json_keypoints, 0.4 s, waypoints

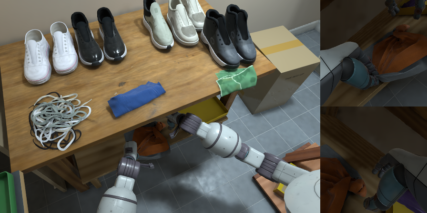R 883 35 432, 24 3 -97, 96 13 24, 74, tips 21 11 153, 30 105 154, 6 105 155. L 781 273 393, 10 -3 -99, -96 24 -10, 0, tips 22 -50 154, 30 -69 155, 6 -66 155. Base. Camera 342 345 1495, 50 -25 -83, -43 -90 1
{"right": {"points": [854.3, 31.0, 548.4, 837.6, 28.9, 420.7, 927.9, 41.2, 443.1], "thumb": [21.3, 10.7, 152.9], "index": [29.9, 105.2, 154.4], "middle": [5.6, 104.6, 154.6]}, "left": {"points": [769.4, 276.0, 512.5, 771.4, 275.1, 392.1, 790.7, 270.3, 394.1], "thumb": [21.7, -50.2, 154.0], "index": [30.1, -69.4, 154.8], "middle": [5.7, -65.8, 155.0]}, "base": [0.0, 0.0, 0.000]}

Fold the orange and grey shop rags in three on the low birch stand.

{"right": {"points": [860.0, 38.2, 548.1, 849.3, 36.7, 421.6, 928.9, 48.7, 442.0], "thumb": [21.3, 16.7, 153.0], "index": [30.0, 99.2, 154.4], "middle": [5.6, 99.4, 154.6]}, "left": {"points": [757.9, 278.5, 509.9, 770.1, 275.2, 390.1, 789.2, 270.4, 393.9], "thumb": [23.5, -69.3, 147.2], "index": [29.5, -57.0, 150.9], "middle": [6.2, -59.9, 152.4]}}
